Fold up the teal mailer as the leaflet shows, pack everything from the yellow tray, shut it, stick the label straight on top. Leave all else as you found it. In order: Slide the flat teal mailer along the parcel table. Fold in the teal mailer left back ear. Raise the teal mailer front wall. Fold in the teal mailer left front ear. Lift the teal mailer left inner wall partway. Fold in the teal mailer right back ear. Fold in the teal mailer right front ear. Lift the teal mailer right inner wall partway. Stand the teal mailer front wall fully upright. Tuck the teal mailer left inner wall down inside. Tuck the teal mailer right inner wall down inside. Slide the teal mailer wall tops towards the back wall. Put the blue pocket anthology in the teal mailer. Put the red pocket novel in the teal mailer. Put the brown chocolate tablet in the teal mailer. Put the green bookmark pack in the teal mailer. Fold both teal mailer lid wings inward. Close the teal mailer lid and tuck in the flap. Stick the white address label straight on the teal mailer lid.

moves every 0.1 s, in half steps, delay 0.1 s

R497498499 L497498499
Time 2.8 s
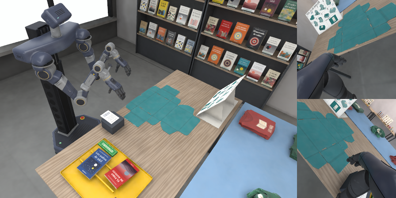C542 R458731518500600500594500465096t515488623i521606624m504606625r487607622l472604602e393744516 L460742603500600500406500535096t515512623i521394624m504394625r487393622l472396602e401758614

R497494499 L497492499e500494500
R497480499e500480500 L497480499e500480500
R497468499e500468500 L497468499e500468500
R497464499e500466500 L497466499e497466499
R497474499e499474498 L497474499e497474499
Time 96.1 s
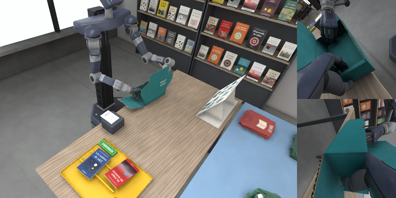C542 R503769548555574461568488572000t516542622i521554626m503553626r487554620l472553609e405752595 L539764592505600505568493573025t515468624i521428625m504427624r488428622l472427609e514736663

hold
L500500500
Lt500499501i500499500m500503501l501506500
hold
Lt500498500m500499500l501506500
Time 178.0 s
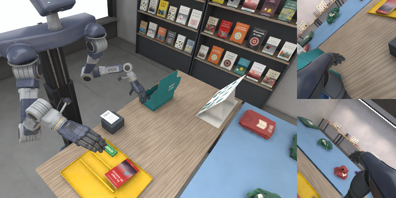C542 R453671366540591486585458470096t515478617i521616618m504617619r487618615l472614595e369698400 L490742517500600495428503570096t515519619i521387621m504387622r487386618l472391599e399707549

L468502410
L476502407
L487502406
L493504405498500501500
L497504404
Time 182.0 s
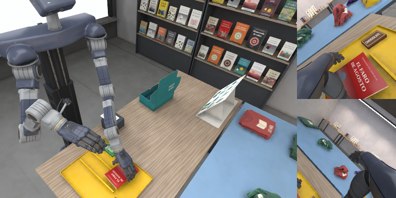C542 R453671365540591486585458470096t515478617i521616618m504617619r487618615l472614595e369698400 L480766387494599488429504570096t515523617i521384618m504383619r487382615l472386595e448701488

L499522503
hold
L499498503
hold
Lt500496502i500505503m500504503r500504503l500504503
Lt500487506i500512507m500512506r500512506l500511508
Lt500488506i500512507m500512506r500512506
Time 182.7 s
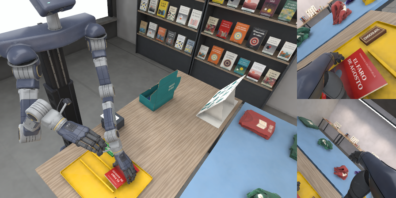C542 R453671366540591486585458470096t515478617i521616618m504617619r487618615l472614595e369698400 L480769387495599488429505570096t515521618i521386620m504385621r487385617l472389597e448701487

Lt500490504i500514504m500512503r500512503l500509506
Lt501497501i500504502m500499500r500506501l500504502
Lt501481505i500509503m500501500r500502501
Lt500465506i500515505m500505501r500504501
Lt500456504i499524506m500510501r501506501
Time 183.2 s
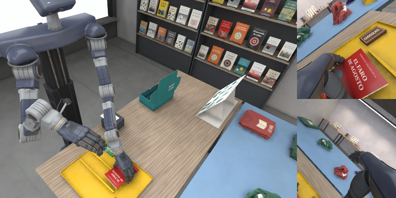C542 R453671366540591486585458470096t515478617i521616618m504617619r487618615l472614595e369698400 L480769387495599488429505570096t515517621i521390622m504394625r487394621l472399604e448701488

Li499525506r501506501
Lt500461503i499526506m501511501r501508502
Lt499463503i500528507m501513502
Lm501514502r501504501
hold
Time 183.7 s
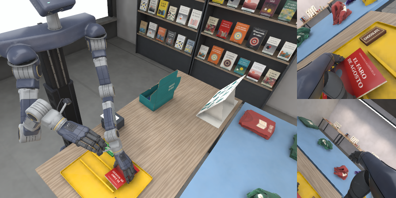C542 R453671366540591486585458470096t515478617i521616618m504617619r487618615l472614595e369698400 L480769387494599488429505570096t516513622i521388622m504392624r487392620l472399604e448701487

Lt498463502
hold
hold
Lt497464502
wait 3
Lt497465502i500530507r501506502
hold
hold
L499498503
L499492503t496466502m500516501r500507502
L499488503
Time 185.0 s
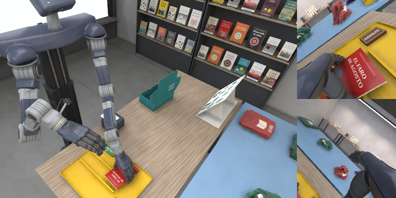C542 R453671366540591486585458470096t515478617i521616618m504617619r487618615l472614595e369698400 L480768387494599488428505570096t515512623i522388622m504391624r488390620l472399604e448701488

L499486503
L499482503
L499482503
L499482503t499467503r500508502
L501484502
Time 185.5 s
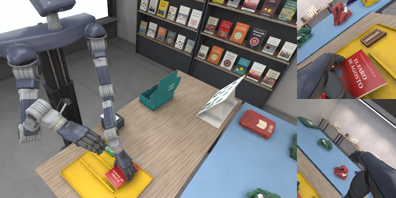C542 R453671366540591486585458470096t515478617i521616618m504617619r487618615l472614595e369698400 L479765387495599488429505570096t514512623i522389622m504391624r488390620l472399604e448702489

hold
hold
L499496503
hold
L499492503
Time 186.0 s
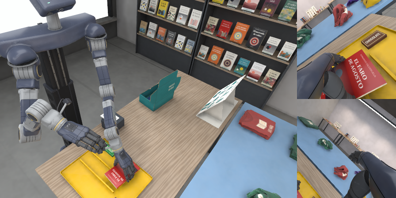C542 R453671365540591486585458470096t515478617i521616618m504617619r487618615l472614595e369698400 L480764387495599488429505570096t514512622i522389622m504391624r488391620l472399604e448702489

L499470503
L499444505
L499434514
L501442530t500467503i498529507
L503458556
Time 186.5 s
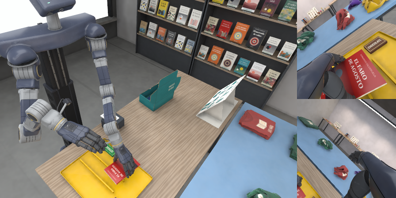C542 R453671365540591486585458470096t515478617i521616618m504617619r487618615l472614595e369698400 L480751390495599488428505570096t514512622i522389622m504391624r487391620l472399604e448704493

L502474582502500499500
L502488598i499517504m502518502r501510503
L501498601t502474497i500509498m500511500l500503502
L502502582t501515499i501493497m500502500r500508500l500507504
L501502541t501526499i501485496m499493499r500502499l500503502
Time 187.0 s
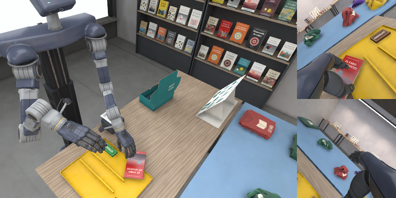C542 R453671366540591486585458470096t515478617i521616618m504617619r487618615l472614595e369698400 L480747413495599488428505570045t515476625i520419628m504411626r488402623l472402605e442713512

hold
Ll500498499
L498498501500500500500
L504494500502494499500t500507499i500494500m500494500r500494500l500495497
L517488493503482498500t500514496i500486496m500486497r500486497l499487492
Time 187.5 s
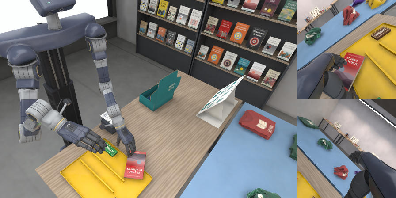C542 R453671365540591486585458470096t515478617i521616618m504617619r487618615l472614595e369698400 L481747414496599489427505568088t515504624i521401625m504401625r488401622l473403606e442713512

L524482486508474498500t500516494i500483493m500483495r500486495l500487492
L526480480510472497500t500514494m500487495r500489495l500489493
L527482479510470497500r500493496
L528482481508470498500l499496497
L528480484507472496500l499496497
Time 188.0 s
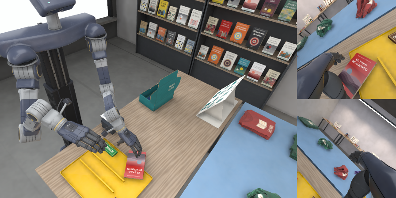C542 R453672365540591486585458470096t515478617i521616618m504617619r487618615l472614595e369698400 L488743408500600496412502547096t515523617i521384618m504383620r488384616l473389598e446708499

L528480484509472495500
L527480482510470497500
L528480481510470497500
L528480481510470497500
L528480484507472496500
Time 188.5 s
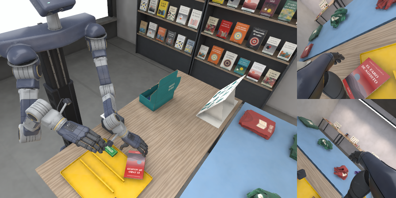C542 R453671365540591486585458470096t515478617i521616618m504617619r487618615l472614595e369698400 L496738403503600505402502521096t515523617i521384618m504383620r488383615l472386595e450697483

L521482488505478497500
L510490497503488498500
hold
hold
hold
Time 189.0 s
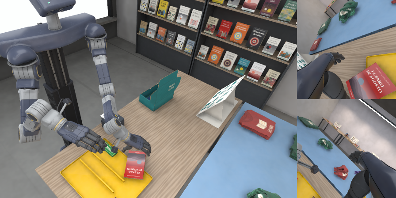C542 R453671366540591486585458470096t515478617i521616618m504617619r487618615l472614595e369698400 L499736401504600509401503510096t515523617i521384618m504383620r488383615l472386595e451690477

hold
L501500502
R499508503e502508499 L501508502e502504496
R499522503e502524499 L499522503e501520497
R499538503e501538502 L500538504e501534497
R500546504e500544504 L499548503e501538497
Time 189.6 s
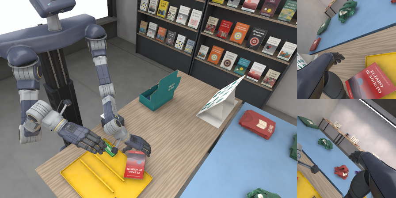C542 R453675365540591486585458470096t515478617i521616618m504617619r487618615l472614595e369703400 L499740401504600509401503511096t515523617i521384618m504383620r488383615l472386595e451695477

R500546504e498544504 L499546503e501538497
R499542503e500542500 L499540503e501538497
R499530503e503536494 L499530503e502538499
R500514504e504522491 L498516504e503526498
L500502504e502508496
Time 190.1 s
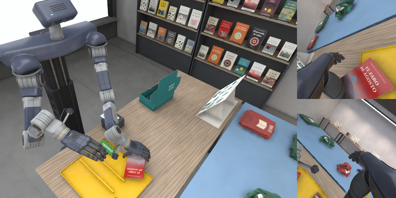C542 R453686366540591486585458470096t515478617i521616618m504617619r487618615l472614595e369713400 L499751401504600509401503511096t515523617i521384618m504383620r488383615l472386595e451705477

hold
hold
hold
L498534504
R499500503 L496566505499500498500
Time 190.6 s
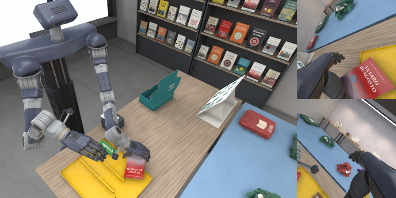C542 R453686366540591486585458470096t515478617i521616618m504617619r487618615l472614595e369713400 L499751401504600508401503511096t515523617i521384618m504383620r488383615l472386595e451706477

L497568506
L499552505
L498542504
L499536503
L499522503
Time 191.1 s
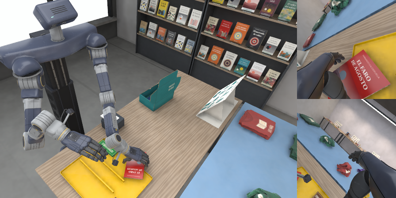C542 R453686366540591486585458470096t515478617i521616618m504617619r487618615l472614595e369713400 L499768402505600509401504511096t515523617i521384618m504383620r488383615l472386595e450705477

hold
R499498503
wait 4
L500496504
hold
hold
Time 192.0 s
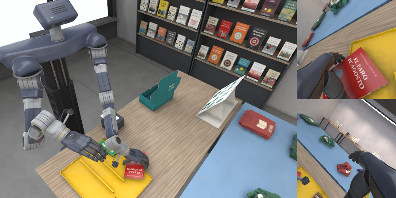C542 R453686365540591486585458470096t515478617i521616618m504617619r487618615l472614595e369713400 L499769402505600508401504511096t515523617i521384618m504383620r488383615l472386595e450705477

hold
Lt500491505i500510506m500509505r500508505l500508506
Lt500487506i500513507m500513506r500511506l500511508
Li500515506m500513505r500511505l500510507
Lt500499500i500504501m500512501r500511502l500506504
Lt500492503i500505502m500498499r500505501
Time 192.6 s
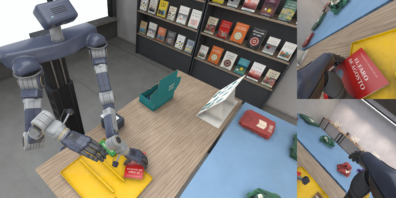C542 R453686366540591486585458470096t515478617i521616618m504617619r487618615l472614595e369713400 L499769402505600508401504511096t515518620i521392623m504394625r488394621l472397603e450705477

Lt500486505i500504502m500497500r500502501
Lt499483505i500505502
Lt499483505m500501501r500501500
Li500508503m500502500
hold
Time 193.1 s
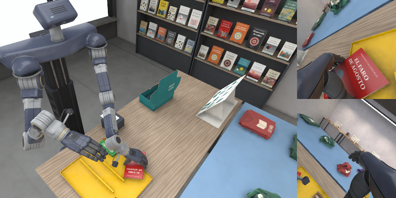C542 R453686366540591486585458470096t515478617i521616618m504617619r487618615l472614595e369713400 L499769402505600508401504511096t515517621i521390623m504393625r488394621l472399604e450705477

Lt500484504i499510504r500504501
Lt500482505i499511504m500502500
Lt500481505r500504501
Lt500480505i500511504m500503501
Lt500478505i500512504
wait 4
L500502504500500500500
hold
hold
L500498504t499479505m500503500r501505501
L500494504
L500490504
L499484503
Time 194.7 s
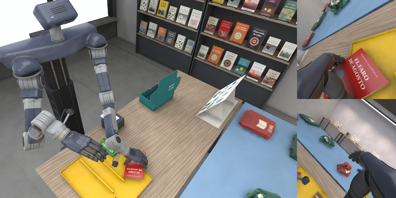C542 R453687365540591486585458470096t515478617i521616618m504617619r487618615l472614595e369713400 L499768402505600508401504511096t515516621i521391623m504393625r488394621l472399604e450706477

L499484503
L499484503
L499484503
L499484503
L499486503
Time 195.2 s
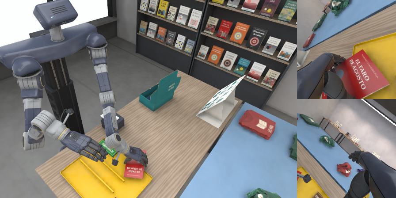C542 R453686365540591486585458470096t515478617i521616618m504617619r487618615l472614595e369713400 L499765402505600508401504511096t515516622i521391623m503393625r488394621l472399604e450706478

L499486503
L499488503
hold
L499496503
hold
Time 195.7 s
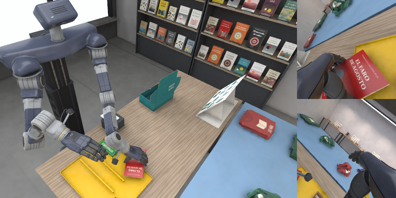C542 R453686366540591486585458470096t515478617i521616618m504617619r487618615l472614595e369713400 L499763402505600508401504511096t515516622i521391623m503393625r488394621l472399604e450707478

hold
L499496510492502502500
L499494514484502505500
L500494516481502507500t499480504i499510503m501504500r501506502
L500494516481504507500
L501496522484506505500
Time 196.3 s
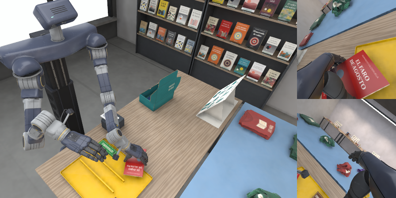C542 R453686366540591486585458470096t515478617i521616618m504617619r487618615l472614595e369713400 L499762404501600495401501513096t515515622i521391623m504393624r488393621l472399604e449714486

L502496531490506503500
L502496543494510501500t499483504m500506501
L504498554498514501500
L503500565500516500500
L504498570500516500500
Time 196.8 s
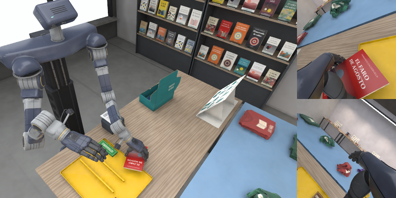C542 R453686365540591486585458470096t515478617i521616618m504617619r487618615l472614595e369713400 L499762414499600490402501522096t515515622i521391623m504393624r488394621l472399604e447723501

L504498574500516500500
L506498573500518500500
L506500573500518500500
L506500573500516500500
L506500573500516500500
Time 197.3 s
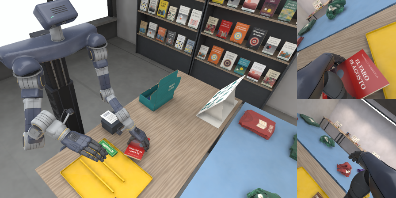C542 R453686366540591486585458470096t515478617i521616618m504617619r487618615l472614595e369713400 L501762433497600490407501537096t515516622i521392623m504393624r488394621l472399604e440730518

L506500573500516500500
L503498572500516500500
L503498572501518502500
L506498573501518502500
L506500570500516500500
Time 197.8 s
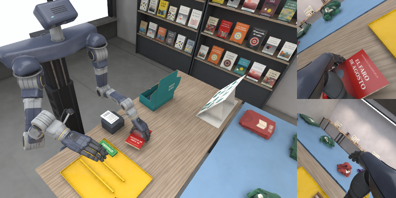C542 R453686366540591486585458470096t515478617i521616618m504617619r487618615l472614595e369713400 L502762453495599491414500552096t515516622i521392623m504393624r488394621l472399604e431732529

L504500562500514500500
L501498553502512499500
L501498546502508499500
L501500541500506500500
L501498525500504500500
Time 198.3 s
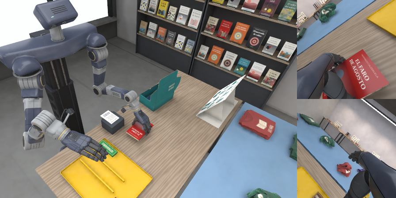C542 R453686366540591486585458470096t515478617i521616618m504617619r487618615l472614595e369713400 L503762468495600492421501561096t515516622i521392623m504393624r488394621l472399604e425731533

hold
Li500508503m500505501r500505501
hold
hold
hold
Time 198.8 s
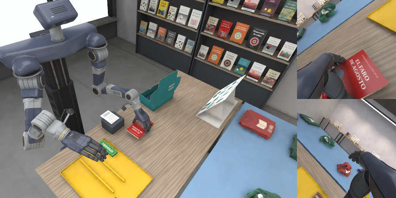C542 R453686366540591486585458470096t515478617i521616618m504617619r487618615l472614595e369713400 L503762470495600492421500562096t515515622i521392623m504393625r487394621l472399604e425731533

hold
L498500501i500501500m500507501r502507502
hold
hold
Lt498485503i499496499m501508501l500502501
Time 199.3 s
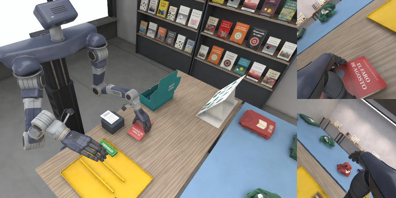C542 R453686366540591486585458470096t515478617i521616618m504617619r487618615l472614595e369713400 L503762470494600492421500562096t515513623i521400626m503392625r487393621l472398604e425731533

hold
L499504503t497485503i499497499m501509501r501506502
L499516503
L502526503
L502530503r502507502l500499499
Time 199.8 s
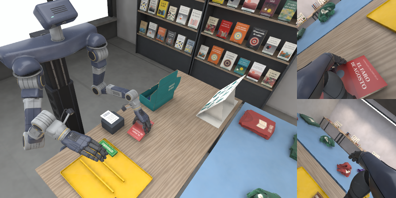C542 R453686366540591486585458470096t515478617i521616618m504617619r487618615l472614595e369713400 L503765470494600492421500562096t515513623i521397625m503392625r487393621l472400605e424731533

L500522504t501480504i500512502m501507501r500501500l500501501
L499512505t502486502i500513502m500504501r499498499l500502501
L498510504i500510501
Li500501499l500504502
Li501498498r500501500
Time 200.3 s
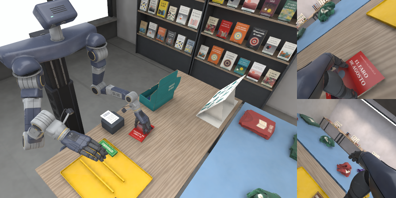C542 R453686366540591486585458470096t515478617i521616618m504617619r487618615l472614595e369713400 L504767470496600492421502562073t514495627i520414629m504400625r488396622l472402605e424731534

Lt501495500i501496498m500502500r500499500l500500501
Lt500508498i501487496m500493497r500493497l500492496
Lt501523493i500478493m500490496r500490495l500485491
Lt503525492i500477492m499483495r500491495l500483488
Lt503525490i500481492m499485494r500491495
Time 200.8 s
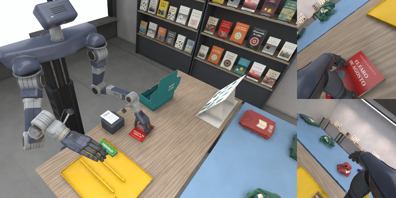C542 R453687366540591486585458470096t515478617i521616618m504617619r487618615l472614595e369713400 L504768470495600492421501562096t514509623i521397623m505393622r488389618l472393600e424731534

Lt498512494
Lt498504497m500497498
hold
Lt501499500
L499500503
hold
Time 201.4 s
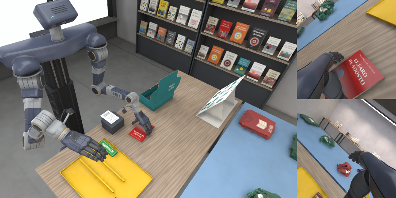C542 R453686366540591486585458470096t515478617i521616618m504617619r487618615l472614595e369713400 L504769470495600492421500562096t515524616i521382617m504381618r487382615l473388596e423731534

Ll499497497
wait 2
L502506496490510503500
L507512491482516508500
L508506493487512505500
L503500498
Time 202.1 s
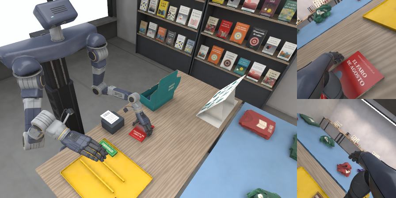C542 R453686366540591486585458470096t515478617i521616618m504617619r487618615l472614595e369713400 L505770468490598485427503568096t515524616i521382617m504381618r487382615l473388596e425731532

hold
hold
Lt492501500m500505505r500505505
Lt489493503m500511504r500515505
Lt490484507m500512504r500515505
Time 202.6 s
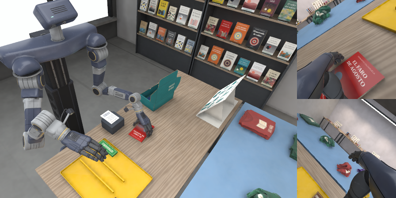C542 R453686366540591486585458470096t515478617i521616618m504617619r487618615l472614595e369713400 L505770468490598485427503568096t507521618i521382617m504389622r488392619l473387596e425731532

Lt493485505m500514503r500513503
Lt497487503m500511503r500512502
Lt497484502m500512503r500515502
Lt497483502
L499500503498500501500t499483503
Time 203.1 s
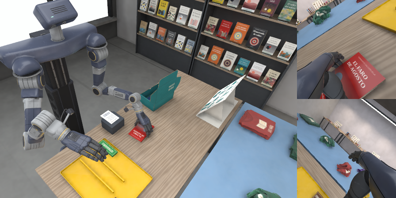C542 R453686366540591486585458470096t515478617i521616618m504617619r487618615l472614595e369713400 L505770468490598485427503568096t503516619i521382617m503394624r487398621l473387596e425731532

hold
Lm501511501
Lt498484503
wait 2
L499492503
L499486505
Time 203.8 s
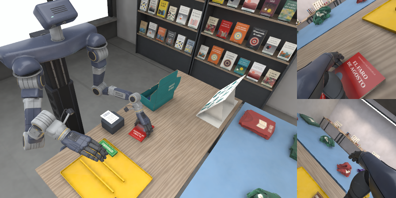C542 R453686366540591486585458470096t515478617i521616618m504617619r487618615l472614595e369713400 L505770469490598484427503568096t504515619i521382617m504394624r487397620l473387596e425731532

L499484519500502500500
L498488536500504500500
L498490548500506500500
L498492552500506500500
L496494553500506500500
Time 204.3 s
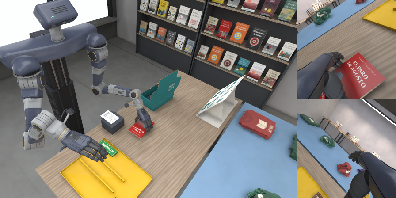C542 R453686366540591486585458470096t515478617i521616618m504617619r487618615l472614595e369713400 L505767478489598484429504571096t504515619i521382617m504394624r487397620l473387596e422731533

L495496554500506500500
L493496555500506500500
L487496556500508500500
L480498558500508500500
L478498557500506500500
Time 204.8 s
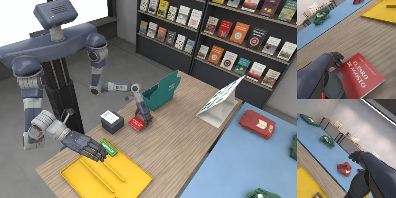C542 R453686366540591486585458470096t515478617i521616618m504617619r487618615l472614595e369713400 L502766493489598485434504575096t504515619i521382617m504394624r487397620l473387596e418731533

L475496556500506500500
L477498553501506502500
L484498532501504502500
hold
L499498503
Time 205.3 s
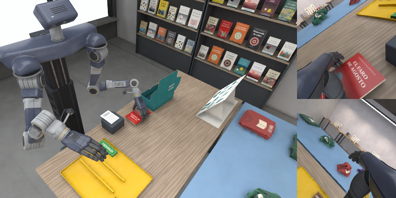C542 R453686366540591486585458470096t515478617i521616618m504617619r487618615l472614595e369713400 L497766503488598485437504578096t504515619i521382617m504394624r487397620l473387596e415730533

hold
L498494504
L490474515500502500500
L480450530
L478440538500502500500
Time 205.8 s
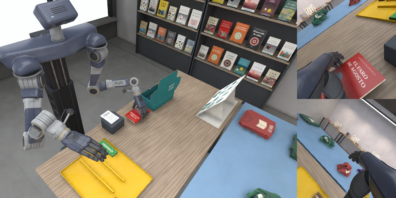C542 R453686366540591486585458470096t515478617i521616618m504617619r487618615l472614595e369713400 L496761506488598486438504578096t504515619i521382617m504394624r487397620l472386595e414730533

L479440540500502500500
L483440542500502500500
L492444546
L513458555501502502500
L536474562
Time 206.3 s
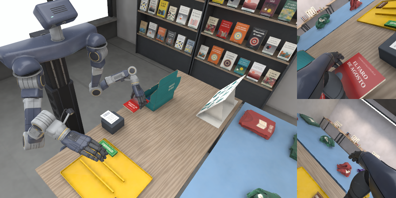C542 R453686366540591486585458470096t515478617i521616618m504617619r487618615l472614595e369713400 L494746518488598486439504579096t504515619i521382617m504394624r487397620l472386595e422731529

L552488565
L558496563
L561498564
L560498562
L560498562e575480526
